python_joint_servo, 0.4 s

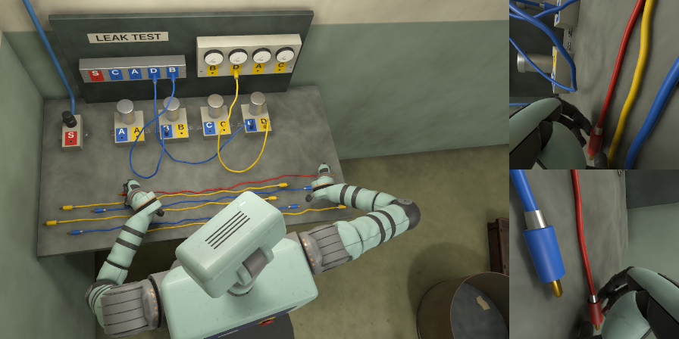R joints 5 80 -48 111 22 -76 87, 328 -526 1, -8 -60 -80, 99 -14 0, 14, tips 14 21 90, 14 58 91, 6 37 63. L joints 14 22 -33 104 10 -95 46, 454 223 3, 11 55 -83, -98 20 0, 14, tips 13 -21 90, 14 -58 92, 5 -37 62. Torso joints 336. Base. Camera -90 121 1340, 35 -25 -90, -31 -94 14
right.servo_j([0.094, 1.398, -0.846, 1.941, 0.376, -1.320, 1.520])
right.gripper.move(0.014)
right.move_thumb(0.014, 0.021, 0.090)
right.move_index(0.014, 0.058, 0.091)
right.move_middle(0.006, 0.037, 0.063)
left.servo_j([0.252, 0.377, -0.568, 1.809, 0.172, -1.659, 0.797])
left.gripper.move(0.014)
left.move_thumb(0.013, -0.021, 0.090)
left.move_index(0.014, -0.058, 0.092)
left.move_middle(0.005, -0.037, 0.062)
torso.move(0.336)
base.move(0.000, 0.000, 0.000)

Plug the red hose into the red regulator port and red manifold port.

right.servo_j([0.107, 1.390, -0.845, 1.929, 0.385, -1.318, 1.506])
right.gripper.move(0.005)
right.move_thumb(0.015, 0.026, 0.090)
right.move_index(0.015, 0.050, 0.091)
left.servo_j([0.264, 0.382, -0.576, 1.786, 0.167, -1.628, 0.796])
left.gripper.move(0.005)
left.move_thumb(0.015, -0.026, 0.091)
left.move_index(0.015, -0.050, 0.092)
